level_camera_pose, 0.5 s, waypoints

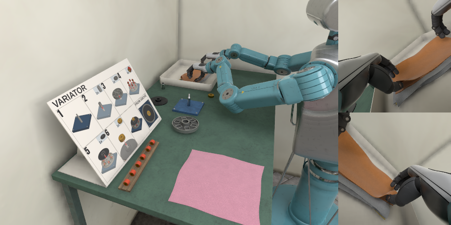R 233 527 1480, -32 90 29, -77 -43 47, 25, tips 15 27 124, 21 67 125, 4 66 125. L 142 527 1301, -29 89 35, 76 43 -48, 24, tips 15 -27 124, 21 -67 125, 4 -66 125. Base. Camera 565, 0 50 86, 100 0 0
R558632620468590529423457547025t500500500i500500500m500500500 L536632575471589535576543452024t500500500i500500500m500500500 B500500500

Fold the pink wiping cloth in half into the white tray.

R559630619468590529423457547025i500499500 L536631575472589535577543452024
